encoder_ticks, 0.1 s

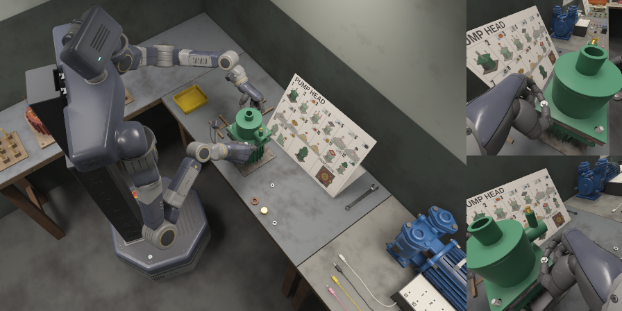R joints 90 30 -121 125 -10 -61 103, 457 -116 172, 47 57 -67, 77 -64 0, 1, tips 16 35 105, 19 59 109, 6 44 65, -10 40 58, -21 41 53. L joints 35 51 -70 83 75 -59 13, 518 3 170, -29 -50 -82, -87 50 0, 1, tips 20 -36 106, 18 -60 107, 6 -45 63, -10 -43 56, -22 -42 51. Torso joints 574. Base. Camera 186 -903 1466, 14 50 -86, 95 -31 -3
3073,2384,670,3467,1933,1355,3224,1,16,35,105,19,59,109,6,44,65,-10,40,58,-21,41,53,2449,2631,1255,2990,2907,1376,2196,1,20,-36,106,18,-60,107,6,-45,63,-10,-43,56,-22,-42,51,574,0,0,2048

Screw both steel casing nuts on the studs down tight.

3038,2307,643,3456,1777,1237,3321,0,21,57,90,24,35,89,6,44,64,-10,40,58,-21,41,52,2403,2663,1284,2902,3016,1322,2043,0,22,-59,90,24,-38,92,6,-44,63,-10,-43,56,-21,-41,51,574,0,0,2048
